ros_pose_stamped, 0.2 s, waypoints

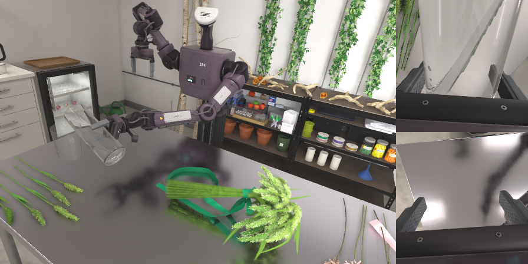R 393 -173 324, 0 0 -100, 0 100 0, 110. L 821 -39 173, 100 -9 -2, 5 38 93, 90. Camera 1364 739 658, -78 -45 -45, -53 85 8
right_pose: {position: {x: 0.3930, y: -0.1726, z: 0.3238}, orientation: {x: 0.000, y: -1.000, z: 0.000, w: 0.001}}
right_gripper: {position: 0.1100}
left_pose: {position: {x: 0.8206, y: -0.0386, z: 0.1726}, orientation: {x: 0.423, y: 0.575, z: 0.365, w: 0.598}}
left_gripper: {position: 0.0905}

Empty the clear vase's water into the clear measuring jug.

right_pose: {position: {x: 0.3920, y: -0.1726, z: 0.3242}, orientation: {x: 0.000, y: -1.000, z: 0.000, w: 0.001}}
left_pose: {position: {x: 0.8290, y: -0.0574, z: 0.1750}, orientation: {x: 0.439, y: 0.563, z: 0.377, w: 0.590}}
left_gripper: {position: 0.0805}
